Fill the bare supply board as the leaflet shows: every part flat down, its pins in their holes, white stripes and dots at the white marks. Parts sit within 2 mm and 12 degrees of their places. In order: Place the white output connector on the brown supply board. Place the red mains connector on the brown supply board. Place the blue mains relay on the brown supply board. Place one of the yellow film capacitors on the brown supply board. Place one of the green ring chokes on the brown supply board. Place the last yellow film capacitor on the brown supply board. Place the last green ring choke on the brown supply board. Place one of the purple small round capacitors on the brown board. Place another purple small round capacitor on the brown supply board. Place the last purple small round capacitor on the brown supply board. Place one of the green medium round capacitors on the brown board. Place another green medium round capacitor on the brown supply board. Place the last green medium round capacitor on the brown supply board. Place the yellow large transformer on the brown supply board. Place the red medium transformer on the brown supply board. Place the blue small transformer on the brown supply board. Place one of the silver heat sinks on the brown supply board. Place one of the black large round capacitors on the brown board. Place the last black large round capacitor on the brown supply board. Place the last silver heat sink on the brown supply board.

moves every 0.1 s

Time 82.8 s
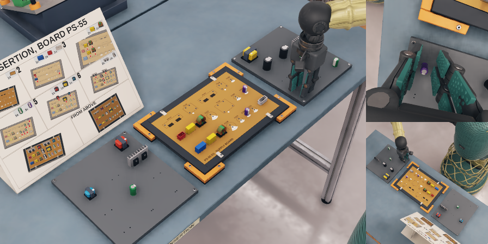C546 R585766538501600500429501570027e705695541

hold
hold
R500500499500500500473
hold
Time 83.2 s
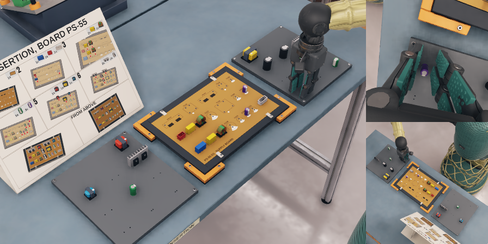C546 R585766537501600500429501570017e705695542

hold
hold
hold
hold
R499494500e501501500
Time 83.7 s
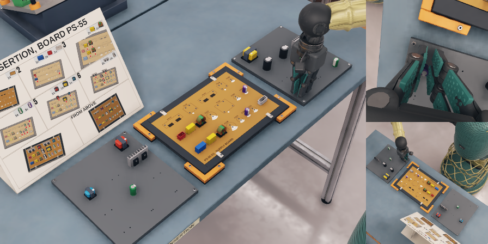C546 R585766537501600500429501570012e705696542

R499488500500501500500e501499499
R495484501500505500500e496493499
R488482502500510500500e489488499
R479486505500517500500e480486501
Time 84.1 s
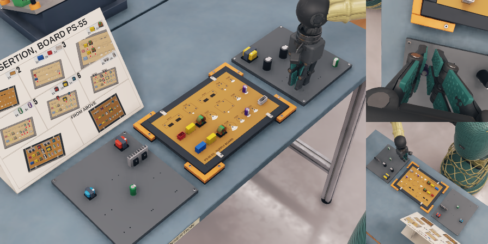C546 R583760538500600500435500576012e702693541

R473491507501523500500e473485502
R468493509501528500500e467483502
R464494510500531500500e464482501
R462495510500532501500e462483501
